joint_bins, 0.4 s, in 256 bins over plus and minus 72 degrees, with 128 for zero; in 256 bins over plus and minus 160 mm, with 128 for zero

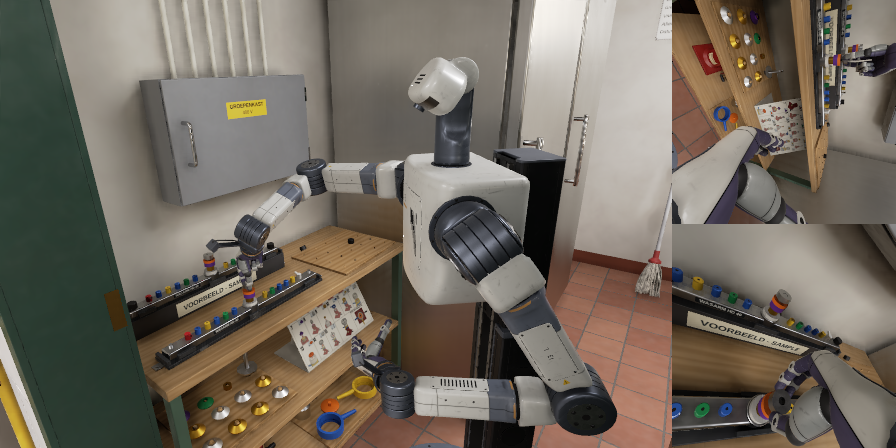R joints 86 41 -101 102 -123 103 -48, 551 -263 105, 0 0 -100, 33 -94 0, 23, tips 14 26 124, 23 65 125, 6 64 125, -10 43 55, -22 42 51. L joints -36 7 -15 122 77 -64 44, 215 -46 54, -29 -92 26, -64 38 66, 96, tips 15 12 123, 21 -106 124, 4 -106 125, -13 -107 122, -28 -104 102. Torso joints 695. Base. Camera 330 808 662, -4 -94 -34, -100 6 -4

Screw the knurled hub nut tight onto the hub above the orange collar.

143 109 104 90 187 130 189 21 128 128 128 128 128 128 128 128 128 128 128 128 128 128 128 128 128 128 129 127 128 129 255 128 128 128 128 128 128 128 128 128 128 128 128 128 128 128 126 128 128 128
